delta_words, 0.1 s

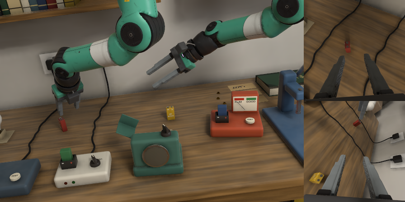R -39 369 924, -83 53 15, -30 -67 68, 40. L -320 421 877, -31 79 53, 83 -6 56, 44. Base. Camera 522, -5 44 90, 99 12 0

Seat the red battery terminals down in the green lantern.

R right 0 tipaway 0 L left 25 down 11 away 7 tipnear 1 cw 1 tipleft 3 B500500500
